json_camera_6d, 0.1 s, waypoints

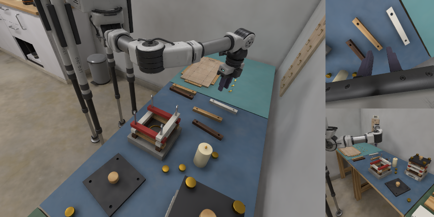R 290 -102 764, -6 72 69, 84 -34 42, 31. Base. Camera 613, 6 -72 -69
{"arm": {"position": [0.290, -0.102, 0.764], "rotation": [-0.541, -0.607, 0.582, 0.839, -0.341, 0.424], "gripper": 0.031}, "base": [0.000, 0.000, 0.000]}

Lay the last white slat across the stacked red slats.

{"arm": {"position": [0.309, -0.097, 0.791], "rotation": [-0.620, -0.568, 0.541, 0.783, -0.401, 0.476], "gripper": 0.031}, "base": [0.000, 0.000, 0.000]}
